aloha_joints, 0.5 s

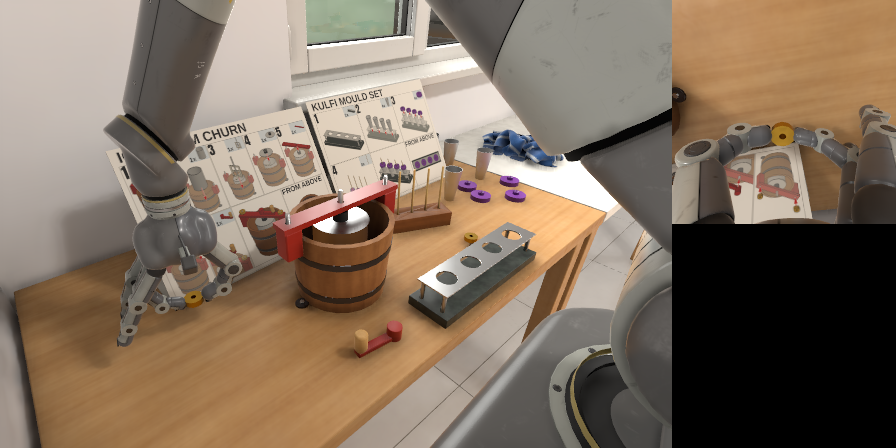R joints -7 42 5 100 -17 43 -71, 614 101 62, 1 0 -100, 26 97 0, 25, tips 0 -27 157, 30 105 172, 0 21 160, -30 98 174. Torso joints 752. Camera 102 248 503, 63 -57 -52, -67 -74 -1
[-0.117, 0.741, 0.084, 1.748, -0.293, 0.751, -1.244, 0.16, 0.000, -0.027, 0.157, 0.030, 0.105, 0.172, 0.000, 0.021, 0.160, -0.030, 0.098, 0.174, 0.752]

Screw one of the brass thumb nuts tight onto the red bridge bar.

[0.145, 0.559, 0.280, 1.863, -0.447, 0.869, -2.010, 0.07, 0.000, -0.022, 0.155, 0.030, 0.103, 0.172, 0.000, 0.014, 0.157, -0.030, 0.094, 0.177, 0.752]
